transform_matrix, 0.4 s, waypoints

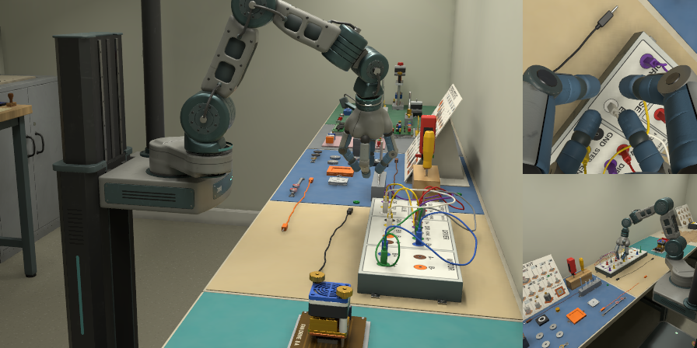R 535 33 152, 2 29 -96, 100 -7 0, 32, tips 0 -26 157, 26 0 157, 0 25 157, -26 0 157. Base. Camera 617 -1551 525, -21 95 -24, 98 22 1
matrix: 0.072 0.997 0.018 0.535 0.955 -0.074 0.286 0.033 0.286 -0.004 -0.958 0.152; gripper: 0.032; thumb: 0.000 -0.026 0.157; index: 0.026 0.000 0.157; middle: 0.000 0.025 0.157; ring: -0.026 0.000 0.157
base: 0.000 0.000 0.000

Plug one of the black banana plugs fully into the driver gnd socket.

matrix: 0.513 0.858 0.021 0.505 0.765 -0.469 0.441 0.091 0.389 -0.210 -0.897 0.148; index: 0.025 0.000 0.157
